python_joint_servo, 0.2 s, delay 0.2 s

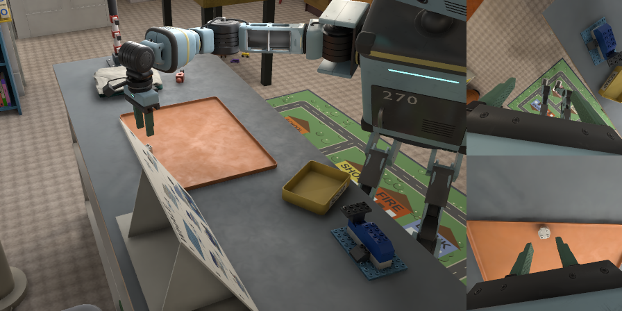R joints 112 78 -72 66 86 -95 12, 472 -663 88, 0 1 -100, -41 -91 -1, 45. L joints 151 48 -93 117 -66 97 -110, 428 204 235, 0 0 -100, 0 -100 0, 110. Torso joints 309. Base. Camera 1421 111 780, -74 -39 -55, -46 89 0
right.servo_j([1.949, 1.358, -1.254, 1.156, 1.496, -1.658, 0.214])
right.gripper.move(0.045)
left.servo_j([2.637, 0.840, -1.632, 2.042, -1.146, 1.689, -1.924])
left.gripper.move(0.110)
torso.move(0.309)
base.move(0.000, 0.000, 0.000)

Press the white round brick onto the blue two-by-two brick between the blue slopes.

right.servo_j([1.891, 1.360, -1.264, 1.152, 1.511, -1.584, 0.218])
